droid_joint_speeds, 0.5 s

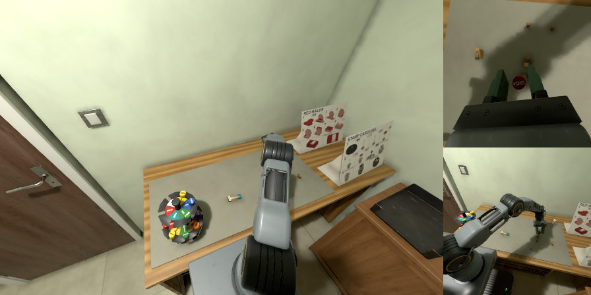R joints 36 65 60 -32 82 -42, 424 -392 84, -60 -20 -77, -31 95 -1, 38. Torso joints 578. Base. Camera 18 136 764, 70 -27 -66, -37 -93 0

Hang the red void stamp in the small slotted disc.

[0.00, 0.00, 0.00, 0.00, 0.00, 0.00, 1.00, 0.000, 0.000, 0.000, 0.000]
